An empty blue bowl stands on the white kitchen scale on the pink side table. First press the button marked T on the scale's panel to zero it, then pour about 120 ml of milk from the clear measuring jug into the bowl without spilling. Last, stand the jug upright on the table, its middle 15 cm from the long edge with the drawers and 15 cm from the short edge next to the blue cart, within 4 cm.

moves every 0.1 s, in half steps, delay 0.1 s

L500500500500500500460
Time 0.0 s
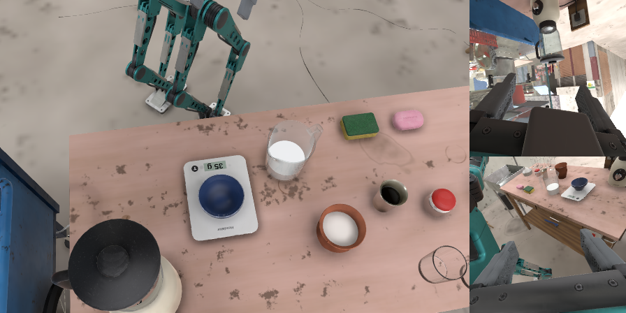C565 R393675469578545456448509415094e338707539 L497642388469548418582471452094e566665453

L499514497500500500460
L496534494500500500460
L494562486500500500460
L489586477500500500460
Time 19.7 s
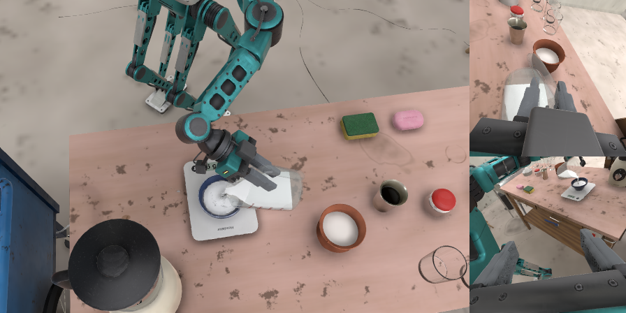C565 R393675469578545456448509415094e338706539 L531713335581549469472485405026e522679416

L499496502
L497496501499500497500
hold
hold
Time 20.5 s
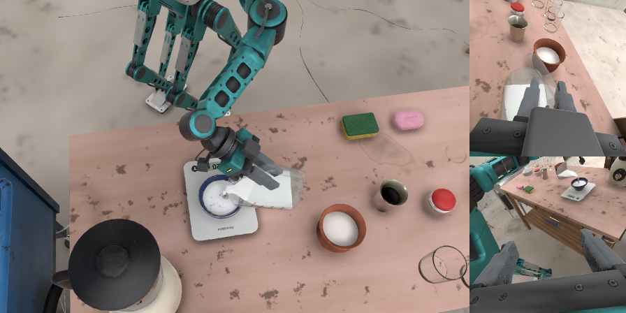C565 R393675469578545456448509415094e338706539 L532712335578554469473484405026e524678416

L528480503498500535500
L523480503498500535500
L512480504498500535500
L500480504498500535500
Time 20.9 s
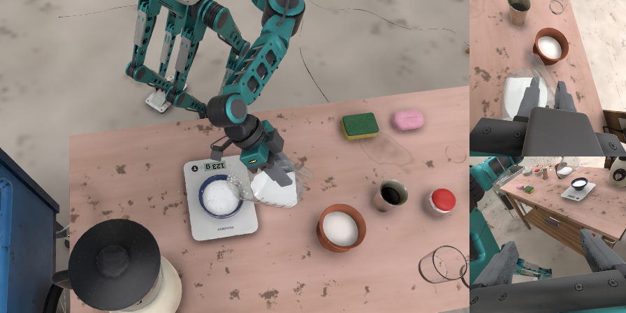C565 R393675469578545456448509415094e338707539 L538708335560573468479476405026e533675420

L482476509498500535500
L465478512498500535500
L441488515497500537500
L422500517497500537500
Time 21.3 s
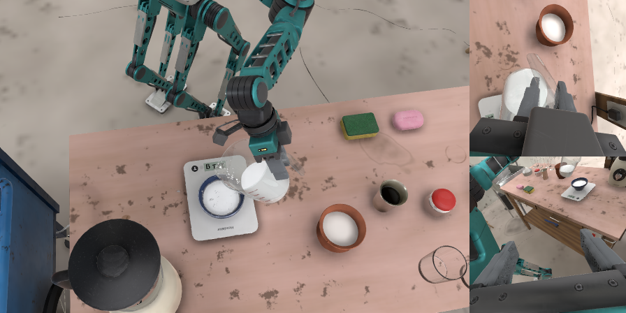C565 R393675469578545456448509415094e338707539 L532704337538586467486470406026e537673422

L407514521498500535500e506500505
L395524521499500533500
L391528521499500529500
L391530521501500525500
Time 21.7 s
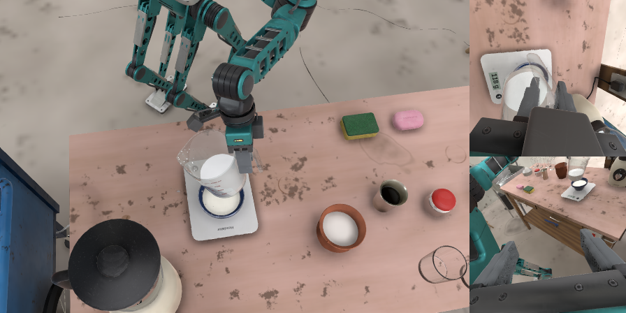C565 R393675469578545456448509415094e338707539 L511708342515593466495466406026e539673423

L391534521499500524500
L395536521500500522500
L398540521501500521500
L402546518500500518500
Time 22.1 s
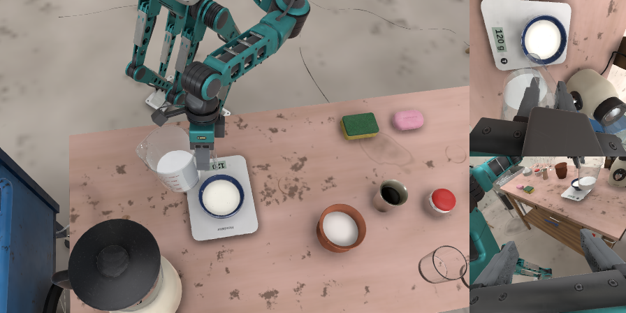C565 R393675469578545456448509415094e338707539 L488716346499594465501465406026e536676421

L403548519499502515500
L405546520499502511500
L407544521
L412546519e449512481
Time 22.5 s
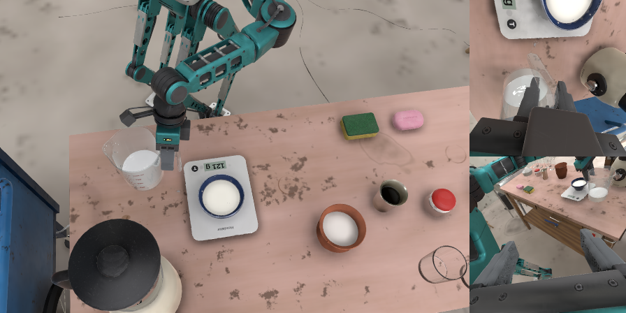C565 R393675469578545456448509415094e338707539 L467727350491593465504465406026e529681418

L436546513
L462540508
L485534504
L496524503
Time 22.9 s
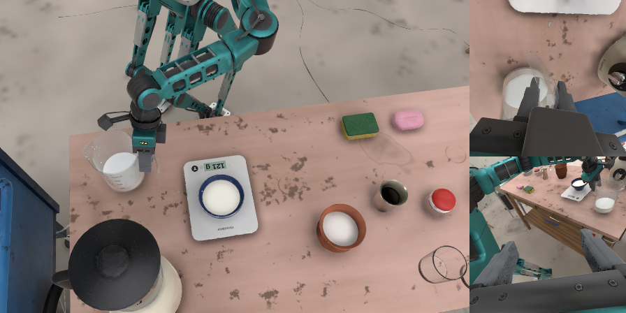C565 R393675469578545456448509415094e338707538 L455737353491593465504465406026e520684415

L501512503
L502502501501500503500
L500498500
hold
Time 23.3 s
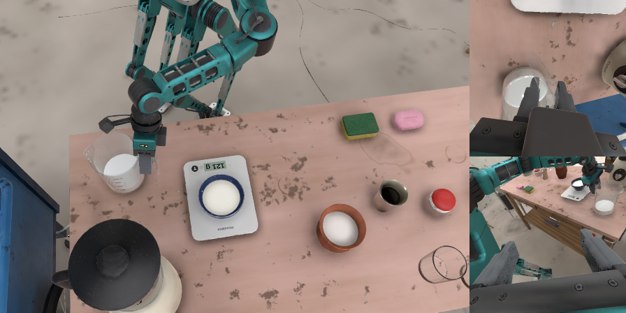C565 R393675469578545456448509415094e338707538 L454740353490593465504465406026e519685415

L500498500499500502540
L500500500499500502540
L500498500499500502540
L500500500500500500540
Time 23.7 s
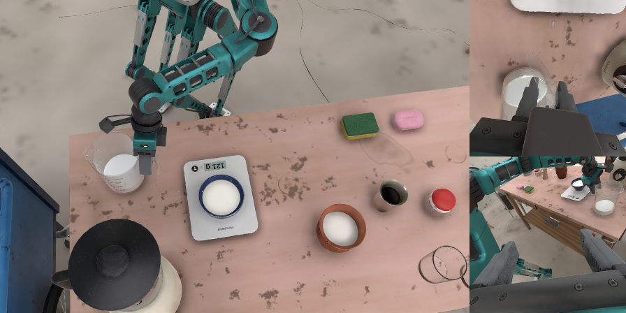C565 R393675469578545456448509415094e338707538 L454740353490593465504465406033e520686415

L500502500500500500533
hold
hold
hold
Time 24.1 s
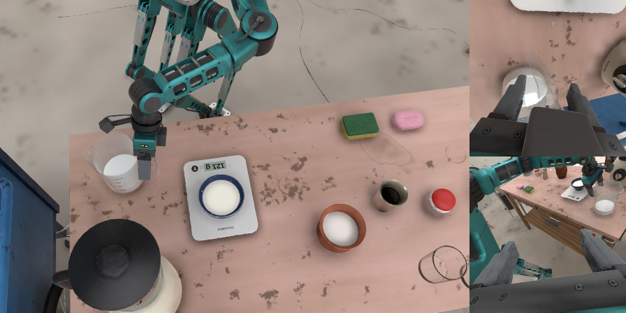C565 R393675469578545456448509415094e338707538 L454740353490593465504465406069e520686415

L501498503
L504484506
L505464512
L508440520
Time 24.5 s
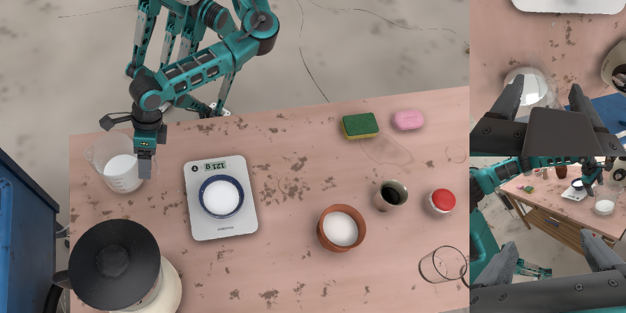C565 R393675469578545456448509415094e338707538 L455737354490593465504465406071e520685416

L513422529
L517416542
L521422555
L522434563
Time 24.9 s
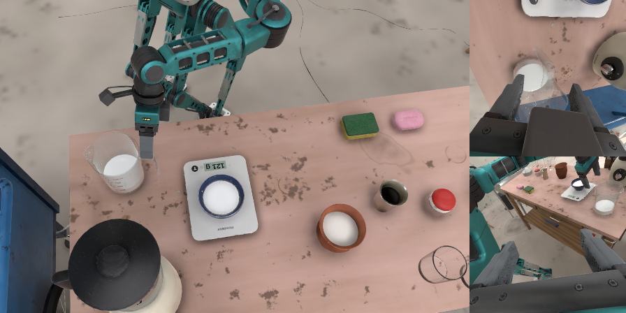C565 R393675469578545456448509415094e338707538 L458721362490593464504465407071e526680417

L521450564
L518466554
L513478538
L506490519
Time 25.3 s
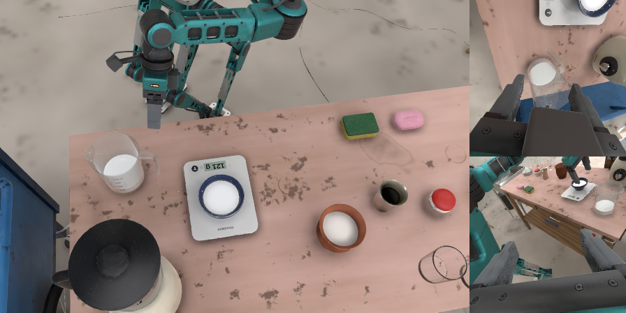C565 R393675469578545456448509415094e338707538 L462710374490593464504464407071e534676420

hold
hold
hold
hold
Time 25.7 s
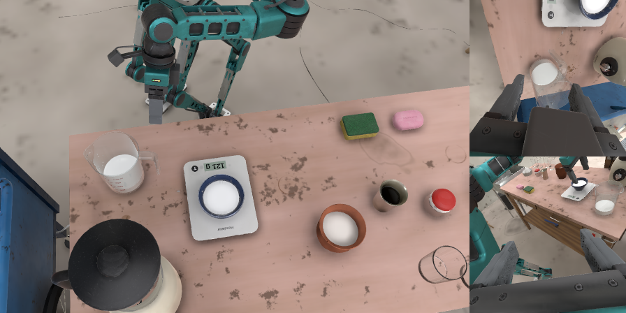C565 R393675469578545456448509415094e338707538 L463710375490593465504465407071e535676421

hold
hold
hold
hold
